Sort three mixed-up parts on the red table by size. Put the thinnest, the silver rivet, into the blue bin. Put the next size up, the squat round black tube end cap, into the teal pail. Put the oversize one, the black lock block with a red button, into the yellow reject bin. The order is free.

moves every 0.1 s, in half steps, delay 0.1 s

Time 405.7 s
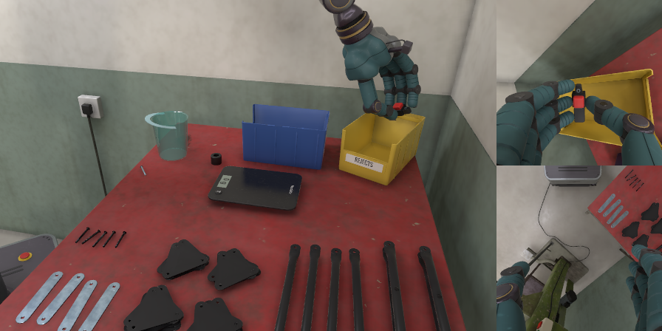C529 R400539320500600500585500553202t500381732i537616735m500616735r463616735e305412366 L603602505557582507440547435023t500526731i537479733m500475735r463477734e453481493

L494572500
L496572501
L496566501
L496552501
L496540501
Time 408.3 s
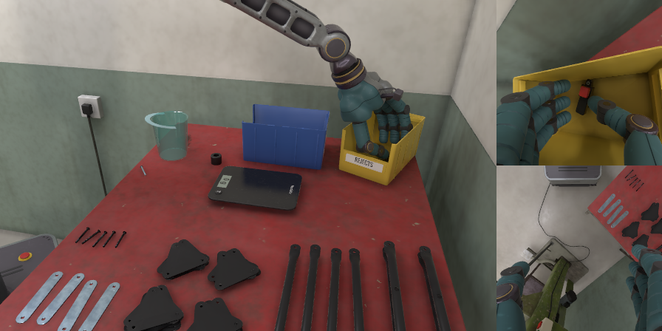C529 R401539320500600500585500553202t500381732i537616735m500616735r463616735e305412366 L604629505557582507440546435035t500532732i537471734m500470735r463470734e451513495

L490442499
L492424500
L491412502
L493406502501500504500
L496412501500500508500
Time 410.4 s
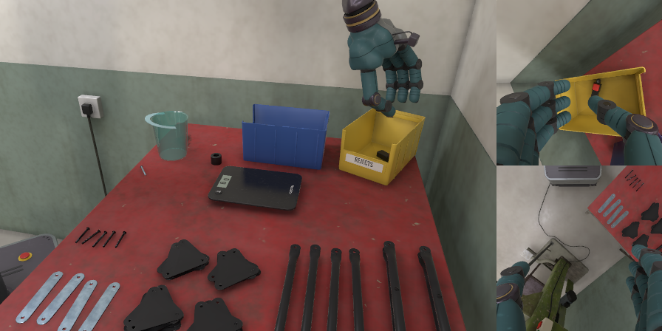C529 R400539320500600500585500553202t500381732i537616735m500616735r463616735e305412366 L603597504549587506435541436035t500533732i537470734m500469735r463470734e453485494

Lt500531508i500460509m500470506r500460509
Lt500558507i500402494m500444505r500403494
Lt500570499i500391476m500435499r500392476
Lt500555494i500425474m500444493r500425474
Lt500533493m500466493
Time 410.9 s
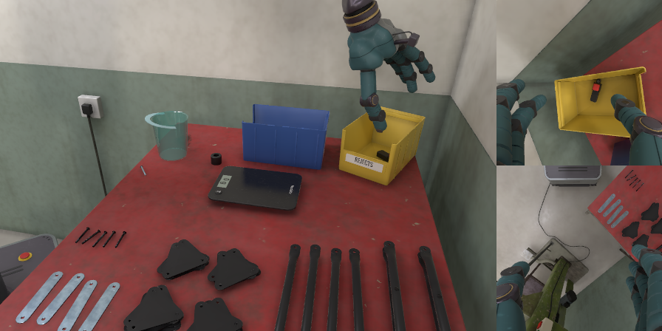C529 R400539320500600500585500553202t500381732i537616735m500616735r463616735e305412366 L603597505550587506436541436158t500593739i537365727m500407740r463366727e453485494

Lt500518495i500480485r500481486
Lt500510497i500485488r500485488
Lt500508498
Lt500503499
Lt500498499m500501500
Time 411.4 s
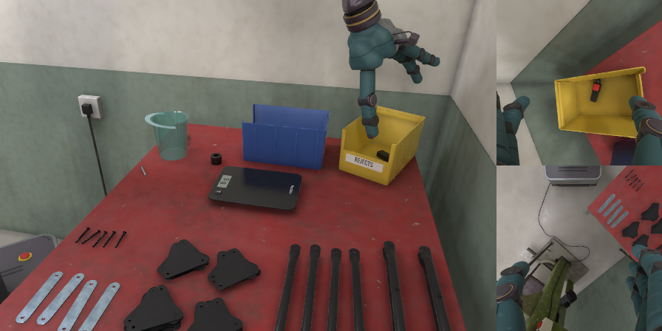C529 R400539320500600500585500553202t500381732i537616735m500616735r463616735e305412366 L603597505549587506435541436202t500620732i537341711m500383734r463337707e453485494

L483486501499508502500t500492500m500507500
L468478503499520504500t500488500m500512500e495462530
L448466505500530506500t500489500m500511500e489432549
L432464505500540508500t500491500m500511500e485428562
R496496501 L416462502499548510500t500493500m500511500e481430576
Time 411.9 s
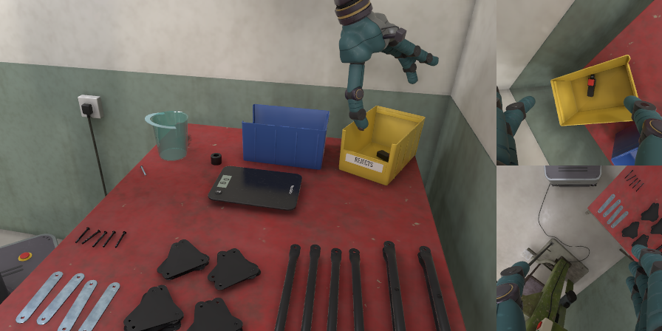C529 R401539320500600500585500553202t500381732i537616735m500616735r463616735e305412366 L595593505548588499425541448182t500607732i537342712m500396735r463336707e452473500

L401468502500556515500t500494500m500511500e475444584
L396474500500560515500t500494499m500511499e473458582
L393482501499562516500t500493499m500511500
L393486501501562517500t500492499m500512500
L393490501504562516500t500492500m500513500
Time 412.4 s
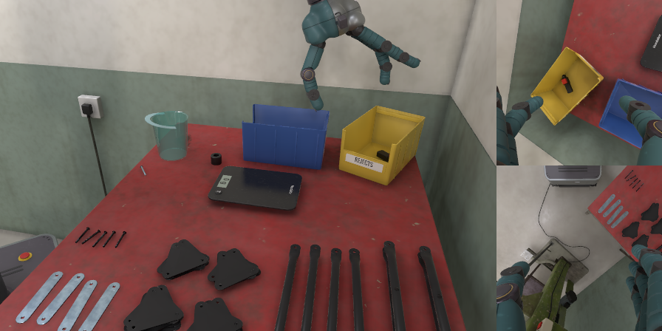C529 R400539320500600500585500553202t500381732i537616735m500616735r463616735e305412366 L566587504533592479406534503151t500595732i537342712m500416735r463336707e441448523

R496496501 L393494501504560516500t500491500m500512500
L393496501506560514500t500491500m500512500
L392496499507560512500t500491500m500512500
L392496499507560511500t500490500m500512500
L392496499510560509500t500490500m500512500
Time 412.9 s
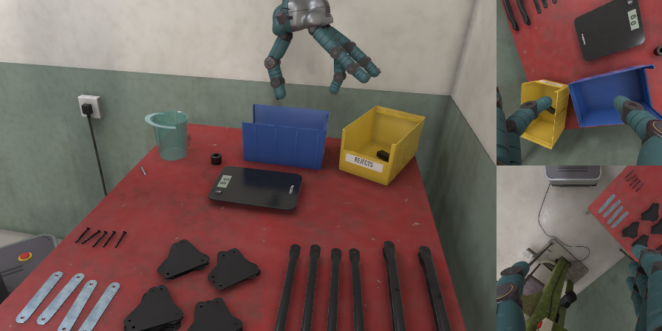C529 R400539320500600500585500553202t500381732i537616735m500616735r463616735e305412366 L540587503514596474418526552123t500585732i537342712m500433734r463336707e435441530

L392498499510560509500t500490500m500512500
L393502495510560507500t500490500m500512500
L392510499513560506500t500490500m500512500
R498496501 L394522497511560503500t500490500m500512500
L401534497511560503500t500488500m500512500e498496499
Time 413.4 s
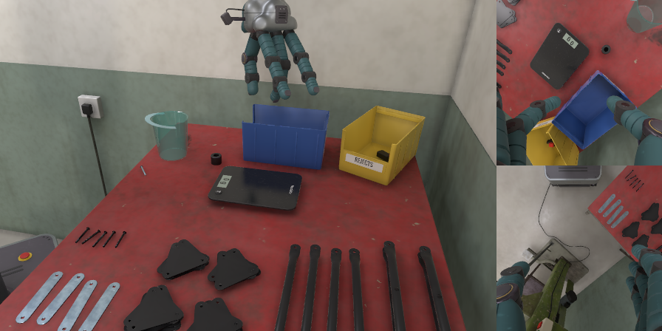C529 R400539320500600500585500553202t500381732i537616735m500616735r463616735e305412366 L512589502500598482460517590091t500570732i537342712m500451735r463336707e429430532

L406550499512560502500t500488500m500510500
L415562497511560499500t500488500m500505500
R498498501 L426576497509560497500t500488500m500503500
L439584496509560497500t500488500
L451584498508556494500t500488500
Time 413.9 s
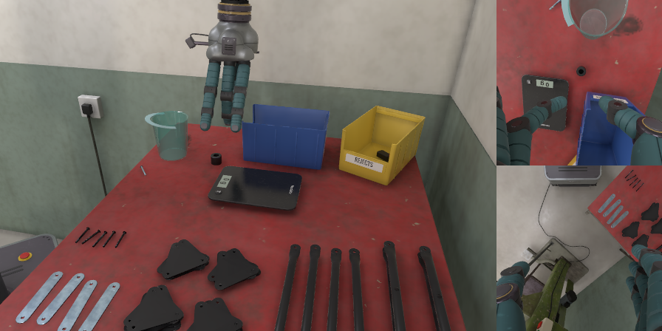C529 R400539320500600500585500553202t500381732i537616735m500616735r463616735e306412366 L489606502495600493517507598063t500553732i537342712m500462734r463336707e428429531

L463580499506552493500t500488500
L471568498504544493500t500496499i500495496m500508498r500502502
L478556497504534493500t500499500i500494494m500501500r500499500
L483538501504524495500t500499500i500495495
L488524498501516496500t500490498i500501500m500509498r500504504
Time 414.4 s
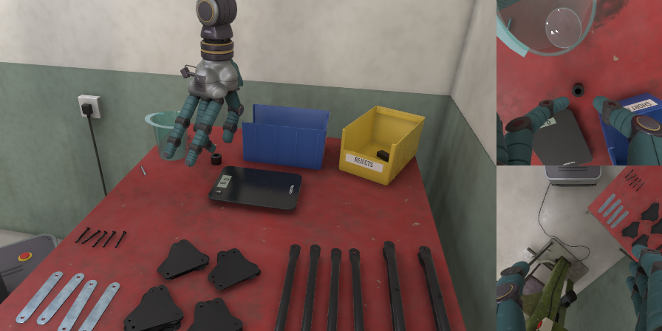C529 R400539320500600500585500553202t500381732i537616735m500616735r463616735e306412366 L481627501498600500557501582049t500543732i537338709m500466734r463336707e436439527

L494510500501508496500t500497500i500498499m500498500r500501500
L496500501501502498500t500498500r500500499
Lr500497497
Lm500497501r500496497
L498496501
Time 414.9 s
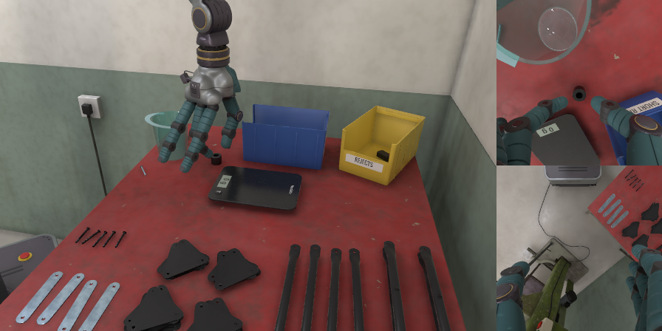C529 R400539320500600500585500553202t500381732i537616735m500616735r463616735e306412366 L480629501500600500562500579046t500539731i537336706m500464734r463341711e437441525

Lr500495496
hold
L501498502
hold
hold
hold
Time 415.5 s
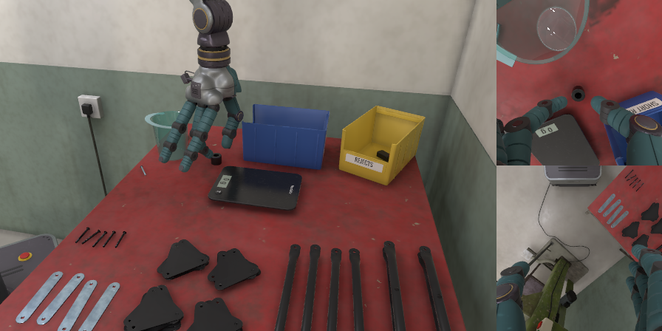C529 R400539320500600500585500553202t500381732i537616735m500616735r463616735e306412366 L481630501500600500561500579047t500539731i537336706m500463735r463337708e437442525

L492504500
L488512498
L488518498
L490520499
L494518500
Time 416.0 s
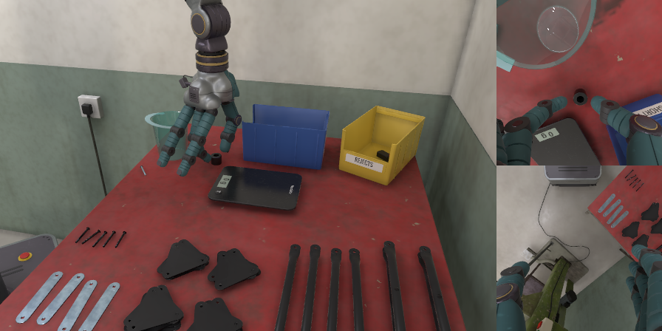C529 R400539320500600500585500553202t500381732i537616735m500616735r463616735e306412366 L479633501500600500561500579047t500539731i537336706m500463735r463337708e438443524

L498512499
L498504499
hold
hold
L498496501
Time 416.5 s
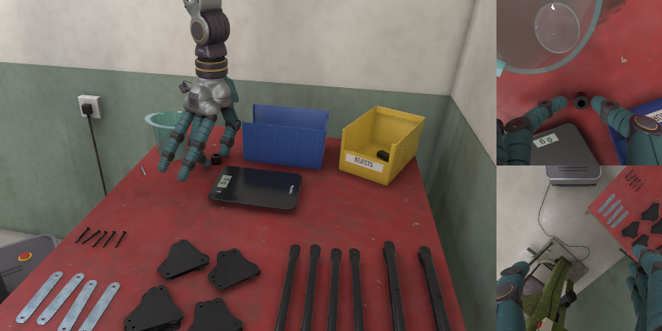C529 R400539320500600500585500553202t500381732i537616735m500616735r463616735e306412366 L479636501500600500561500579047t500539731i537336706m500463735r463337708e440446523

Lt500498500m500503500r500499499
Lt500493500m500508500
Lt500489500m500512500
Lt500489500m500512500
Lt500494501m500501500
Lt500498500i500502502m500504499r500499499
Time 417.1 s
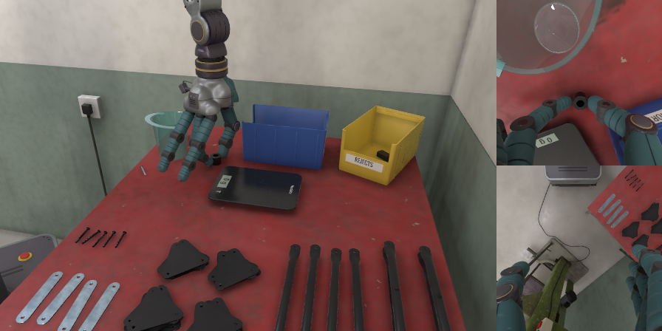C529 R400539320500600500585500553202t500381732i537616735m500616735r463616735e306412366 L479636501500600500561500579027t500530732i537336706m500474735r463338708e440446523

Lt500496498i500507506m500509496r500504503
Lt500494497i500510508m500513496r500509508
Li500510508r500511509
Lt500493498i500510508r500509507
Li500510507r500509506
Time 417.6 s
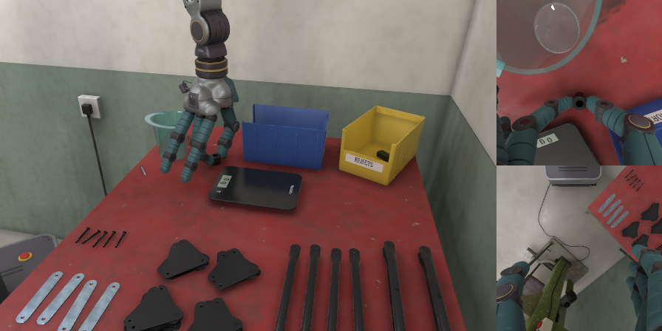C529 R400539320500600500585500553202t500381732i537616735m500616735r463616735e306412366 L479636501500600500561500579023t500528731i537345714m500476734r463347716e440446523

Li500511507r500507505
Li500511507
Li500511507r500505503
Li500511506r500502501
L498494501i500509505
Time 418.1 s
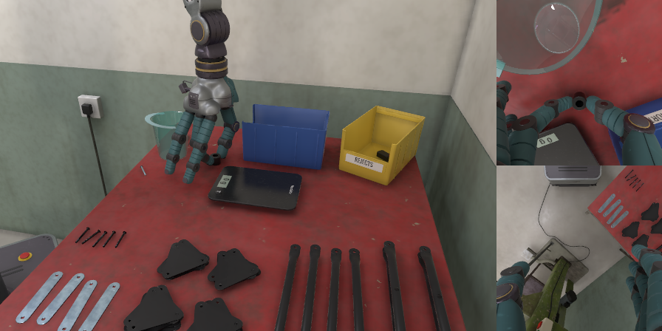C529 R400539320500600500585500553202t500381732i537616735m500616735r463616735e306412366 L479636501500600500561500579023t500527731i537361725m500476734r463358724e440446523

L496486501i500506503r500503502
L493474502i500506503r500505503
L491460503498502499500
L488446505
L483432507498504501500i500503501r500502501
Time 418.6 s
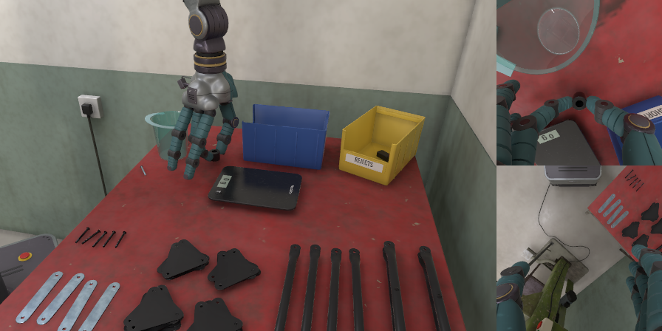C529 R401539320500600500585500553202t500381732i537616735m500616735r463616735e306412366 L478632501500600500562500579023t500527731i537373731m500476734r463363727e438442524

L479422508e462452535
L469416512497504503500e456446537
L459416517499504504500r500502501e450444533
L447422522497504503500e447444530
L436432525496504505500
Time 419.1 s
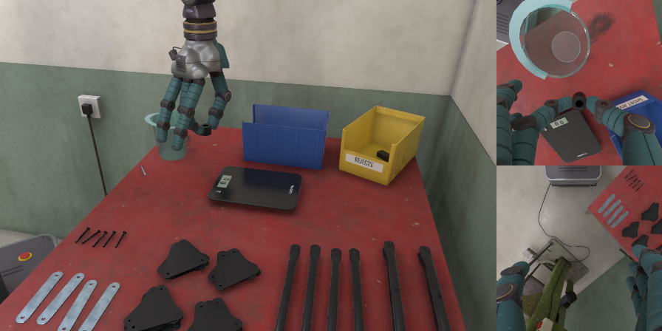C529 R400539320500600500585500553202t500381732i537616735m500616735r463616735e306412366 L472612504500600499565501576023t500527731i537376732m500476734r463366728e426425530

L429446529496504505500
L428460531496504505500
L433476528
L443486524498502506500
L455492518
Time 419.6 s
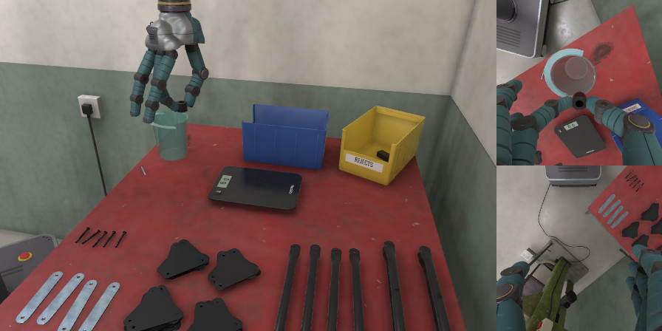C529 R400539320500600500585500553202t500381732i537616735m500616735r463616735e306413366 L455599511499600497567503574023t500527731i537376732m500476734r463367729e412410534

L469494512499502504500
L482498505
hold
hold
hold
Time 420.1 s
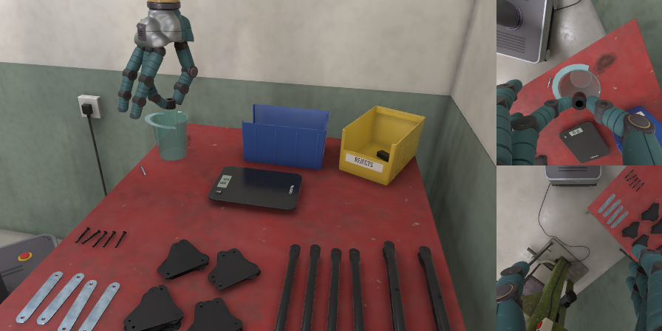C529 R400539320500600500585500553202t500381732i537616735m500616735r463616735e306412366 L448598513497600496568505573023t500527731i537376732m500476734r463367729e409409536

L491506502
L486516504
L486528504
L488536505
L491536502502500501500
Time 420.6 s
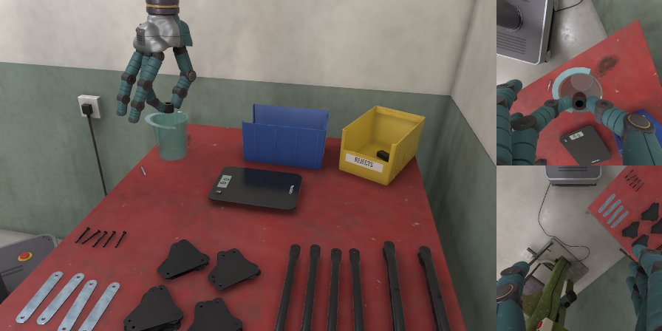C529 R400539320500600500585500553202t500381732i537616735m500616735r463616735e306412366 L446603514496600496568505573023t500527731i537376732m500476734r463367729e412411536

L493530502
L498518499
L498510501
hold
hold
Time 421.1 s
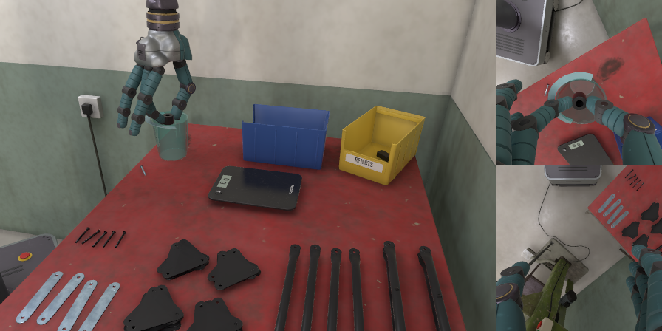C529 R401539320500600500585500553202t500381732i537616735m500616735r463616735e306412366 L445611514496600497568505573023t500527731i537376732m500476734r463367729e418417535

hold
hold
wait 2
Lt500497499m500505498r500501500
Lt500499500m500501500r500499500
Lt500501500m500499500r500499500
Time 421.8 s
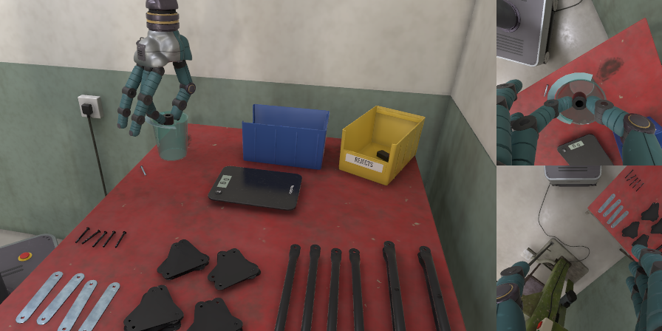C529 R400539320500600500585500553202t500381732i537616735m500616735r463616735e306412366 L445611514496600497568505573024t500528731i537376732m500476734r463367729e418417534

Lt500502500m500499500
Lt500503500m500498500
hold
Lt500502500
Li500481490m500498500r500488492
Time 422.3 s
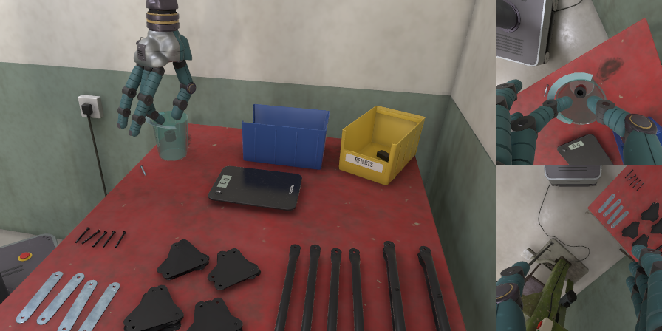C529 R400539320500600500585500553202t500381732i537616735m500616735r463616735e306412366 L445611514496600497568505573029t500531732i537376732m500473735r463366729e418417534

L498492499i500478488m500498500r500480487
L496482499t500501500i500473483m500498500r500483488
L496470501i500479485r500485489
L497458503i500483487r500487490
L496454501498500499500i500490492r500490492
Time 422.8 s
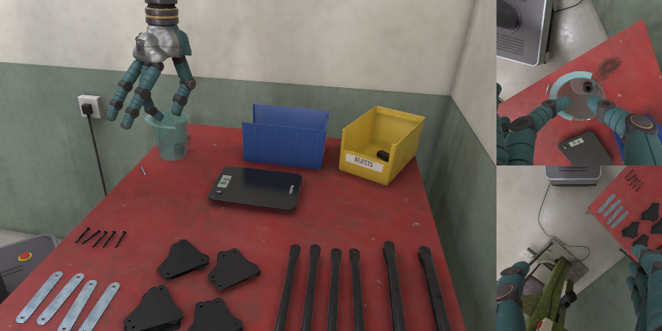C529 R400539320500600500585500553202t500381732i537616735m500616735r463616735e306412366 L445607514496600497568505573033t500532732i537344713m500471735r463344714e416415534

L496460501i500495496
L496472501
Li500499499r500498498
L498496499500500500500
hold
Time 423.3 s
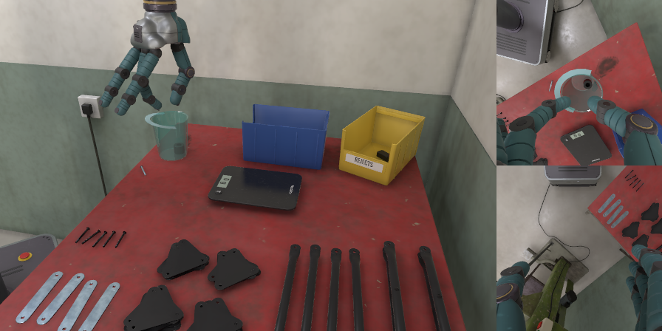C529 R400539320500600500585500553202t500381732i537616735m500616735r463616735e306412366 L445600514497600496568505573033t500532732i537337707m500471735r463339709e409408535

Lr500496496
L498496501
Lt500505502m500495501
Lt500523507m500475506
Lt500551508m500444506
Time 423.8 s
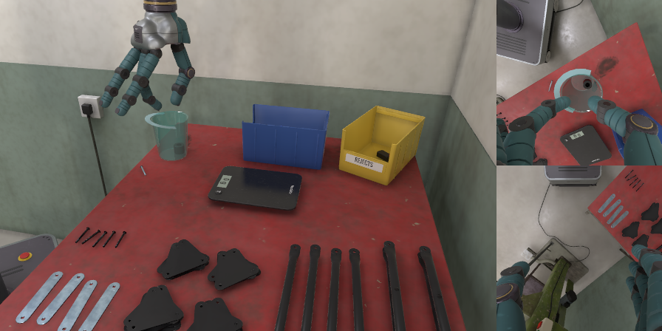C529 R400539320500600500585500553202t500381732i537616735m500616735r463616735e306412366 L445600514497600497568505573038t500534733i537336707m500468735r463339710e410409535

Lt500574500m500429500
Lt500562495m500441494
Lm500465493
Lt500520495
Lt500511496
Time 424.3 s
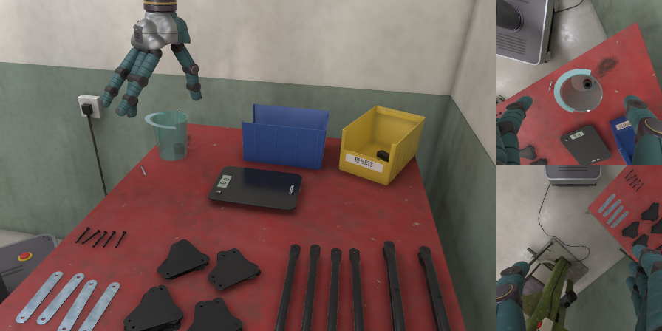C529 R400539320500600500585500553202t500381732i537616735m500616735r463616735e306412366 L445600514497600497568505573197t500612735i537336707m500386736r463339710e410409535

Lt500508497
hold
L496486499500502500500t500490500m500505500r500497497
L493470494500506500500t500487500m500510500
L489450488501512498500t500488500m500511500
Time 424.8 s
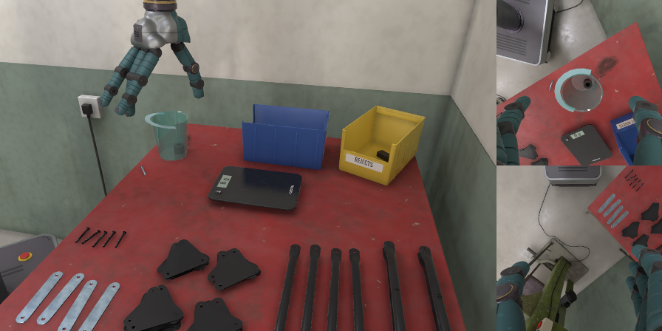C529 R401539320500600500585500553202t500381732i537616735m500616735r463616735e306412366 L445598514497600497569505572198t500614732i537336707m500387735r463340710e409408535

L484436483501516498500t500492499m500510499
L480428477500518500500t500494499m500510499
L480428471500520500500t500494500m500511500
L474438463500522500500t500494500m500512500
L468450453499520502500t500493500m500512500
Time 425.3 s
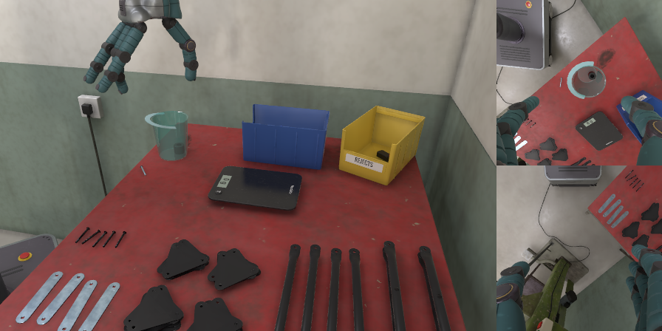C529 R400539320500600500585500553202t500381732i537616735m500616735r463616735e306413366 L441581507499600498580502560168t500601732i537336707m500406735r463341711e396395528

L466476446499520502500t500492500m500512500
L464510445499520502500t500492500m500512500
L470540455500520500500t500492500m500512500
L477560466498520499500t500491500m500512500e564548515
L485568475498520499500t500491500m500512500e573558514
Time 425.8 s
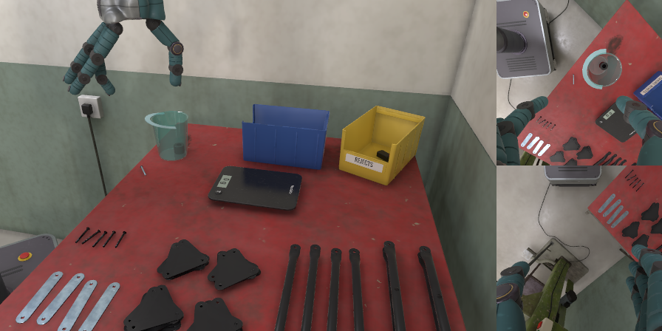C529 R400539320500600500585500553202t500381732i537616735m500616735r463616735e306412366 L433583494499600500590501543138t500591732i537336707m500425735r463341711e395393523

L487570481498520499500t500490500m500512500e576560504
L488570484499518498500t500490500m500512500e575560495
L489570488501518496500t500490500m500512500e573564493
L490570491501520496500t500490500m500512500
L494570492501520496500t500490500m500512497
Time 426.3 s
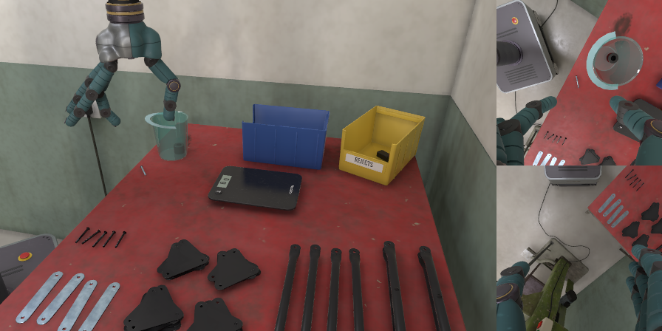C529 R400539320500600500585500553202t500381732i537616735m500616735r463616735e306412366 L431604490499600500597502525106t500577732i537336707m500443735r463341711e415409524

L495572494499514496500t500491500m500512489
L495572494499508498500t500489500m500511483
L495572494t500488500m500512480
L495570494t500488500m500511487e544596534
L495566494t500488500m500510494
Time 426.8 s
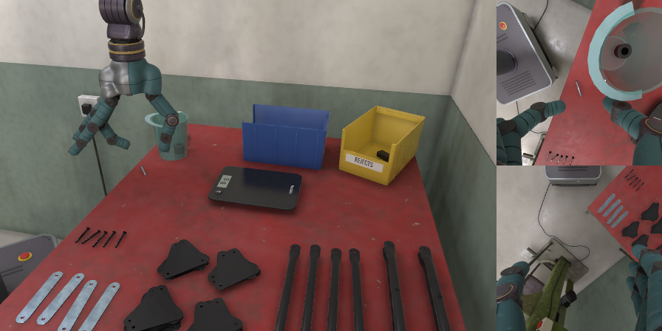C529 R400539320501600500585500553202t500381732i537616735m500616735r463616735e306412366 L429625487499600500599501516070t500562732i537336707m500464714r463341711e431430527

L495558496t500488492m500509498
L497544497t500487485m500506499
L496528499t500489481m500505500
L498512501t500489482
L498502501t500490489
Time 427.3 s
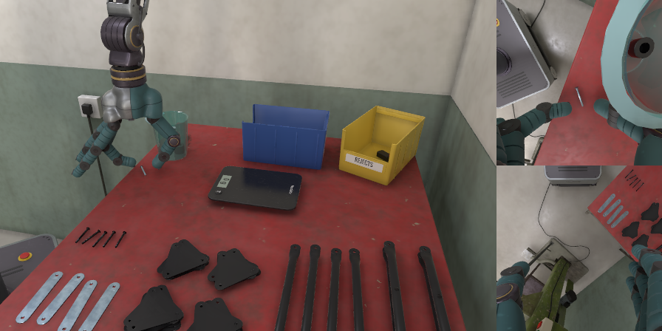C529 R400539320500600500585500553202t500381732i537616735m500616735r463616735e306412366 L429638486499600500599501516038t500541716i537336707m500475711r463341711e438449533

Lt500492495
Lt500495500
Lt500496501
Lt500496501
L496498501t500497500m500501499
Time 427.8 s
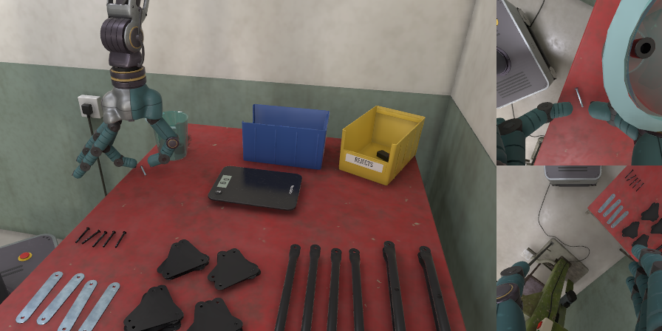C529 R400539320500600500585500553202t500381732i537616735m500616735r463616735e306412366 L429638486499600499599501516027t500531708i537336707m500476711r463341711e438450533

L495502503501498498500t500496499i500505504m500505498r500498498
L495506503t500499500i500499500m500501500r500495496
L495508503t500498499i500502502m500503499r500497497
L497506503t500499500i500497498m500497501r500495495
L497506503501498498500
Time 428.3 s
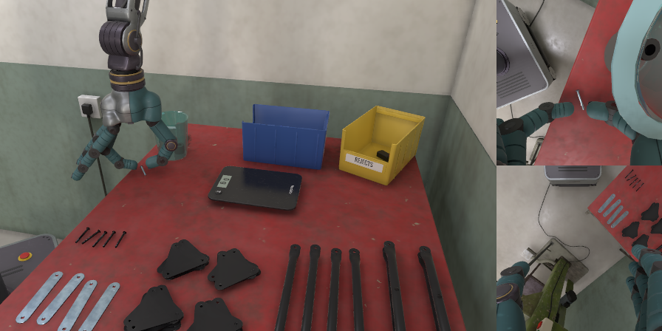C529 R400539320500600500585500553202t500381732i537616735m500616735r463616735e306412366 L428640487500600500599500517021t500528707i537337708m500479710r463339709e438452535

L495506503
L496506501
L498506501
L498508501
L498508501
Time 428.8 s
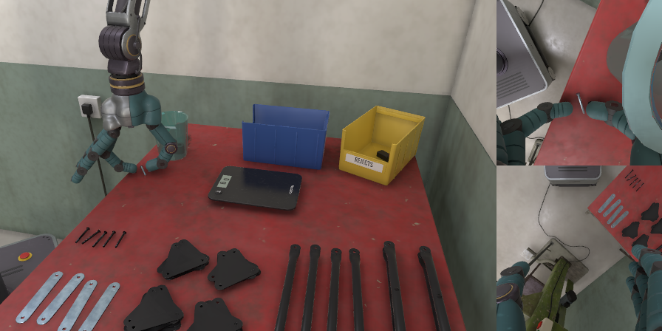C529 R400539320500600500585500553202t500381732i537616735m500616735r463616735e306412366 L428643487501600500598499518023t500527708i537335706m500476710r463336706e439456536

L498506499
L498496501
hold
hold
hold
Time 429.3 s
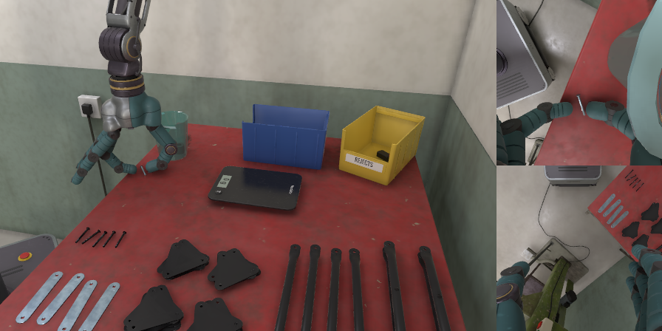C529 R400539320500600500585500553202t500381732i537616735m500616735r463616735e306412366 L428644487501600500598499518023t500527707i537335706m500476710r463336706e439457536

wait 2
Lt500496501m500503501
L498496499t500495501m500504501
Lt500495500m500505500
L500498500t500496500m500505500
Lt500496500m500505500
Lm500505500
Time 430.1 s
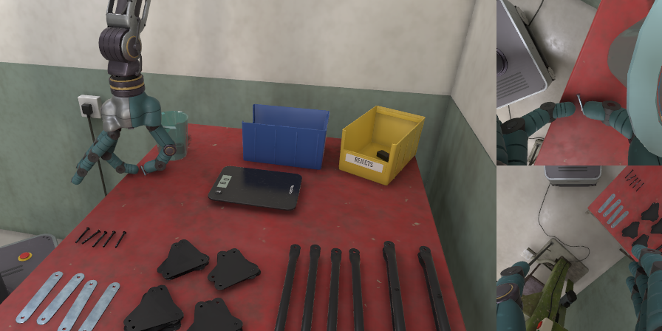C529 R400539320500600500585500553202t500381732i537616735m500616735r463616735e306412366 L428644487501600500598499518013t500522708i537335706m500481710r463336706e439457536

Lt500496499m500505500
Lt500496499m500505500
Lt500496499m500505500
Lt500496500m500505500
Lt500496500
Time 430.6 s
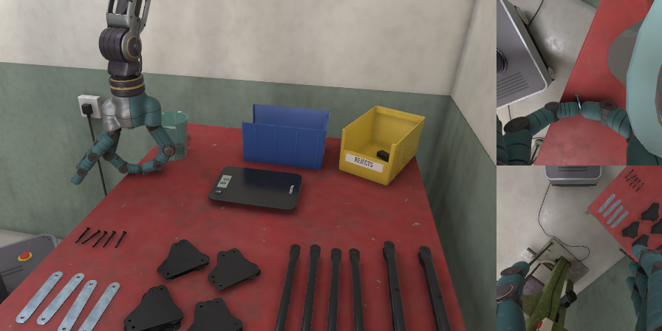C529 R400539320500600500585500553202t500381732i537616735m500616735r463616735e306412366 L428644487501600500598499518000t500517708i537335706m500488710r463336706e439457536

Lt500496500
Lt500500499
Lt500498499i500504503m500505498r500506505
Lt500498498i500510508r500510508
Li500510508r500510508
